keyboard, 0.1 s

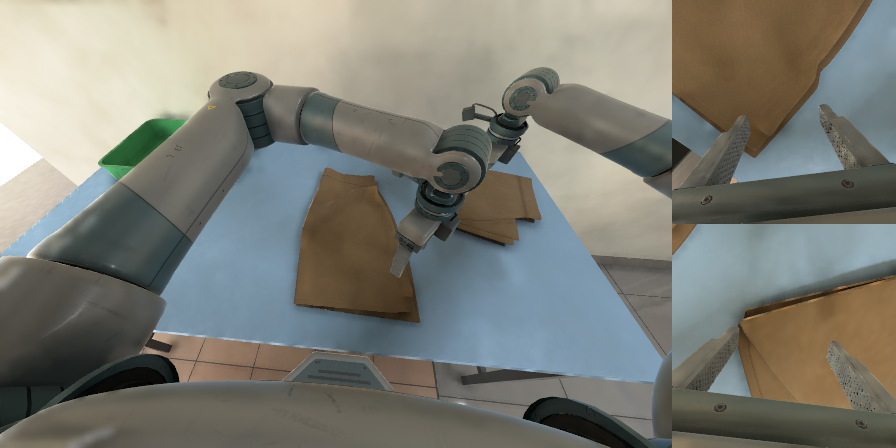R 363 444 461, -2 100 1, 69 0 73, 110. L 163 443 249, 1 100 0, 70 -1 71, 86. Base. Head 5 52. Camera 531, 0 79 61, 100 0 0

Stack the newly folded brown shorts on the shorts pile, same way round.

R> a10 f2 s6 q2 x5 L> a13 f2 w7 q2
